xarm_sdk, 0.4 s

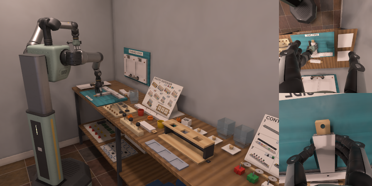R 624 -35 854, 3 1 -100, 52 86 2, 49, tips 0 -35 145, 23 31 146, 0 31 147, -23 32 146. L 577 187 1285, -1 -1 -100, 64 77 -1, 126, tips 0 76 145, 23 -74 147, 0 -74 147, -23 -74 147. Base. Camera -1187 -1413 1619, 85 42 -32, 44 -90 0
right.set_servo_cartesian([623.9, -34.9, 853.8, 178.9, 1.2, 148.8])
right.set_gripper_position(330)
right.move_thumb(0.0, -35.3, 144.6)
right.move_index(23.0, 31.2, 146.3)
right.move_middle(0.0, 31.3, 146.6)
right.move_ring(-23.0, 31.5, 146.5)
left.set_servo_cartesian([576.8, 187.0, 1285.1, -179.4, -0.3, 140.3])
left.set_gripper_position(850)
left.move_thumb(0.0, 75.7, 144.9)
left.move_index(23.0, -74.0, 146.6)
left.move_middle(0.0, -74.0, 146.6)
left.move_ring(-23.0, -74.0, 146.6)
base.move(0.0, 0.0, 0.0)

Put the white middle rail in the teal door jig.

right.set_servo_cartesian([629.3, -37.7, 853.8, 178.8, 1.3, 148.8])
right.set_gripper_position(232)
right.move_thumb(0.0, -21.4, 141.6)
right.move_index(23.0, 23.1, 144.3)
right.move_middle(0.0, 23.2, 144.6)
right.move_ring(-23.0, 23.5, 144.4)
left.set_servo_cartesian([576.6, 187.1, 1285.1, -179.3, -0.3, 140.3])
left.move_thumb(0.0, 71.7, 144.9)
left.move_index(23.0, -70.0, 146.6)
left.move_middle(0.0, -70.0, 146.6)
left.move_ring(-23.0, -70.0, 146.6)
base.move(0.1, 0.2, 0.0)
